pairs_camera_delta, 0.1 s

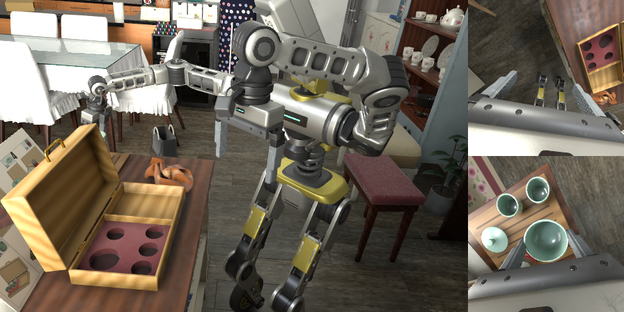R -533 -77 1333, -27 81 53, 30 -45 84, 78. L 20 11 633, -6 87 48, -73 -37 57, 110. Base. Camera 726, 6 -87 -48

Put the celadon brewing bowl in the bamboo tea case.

R: position x=+28 y=-16 z=-37 rotation rx=+0.4 ry=-5.7 rz=-3.1 grip=-4 | L: position x=+0 y=+0 z=+0
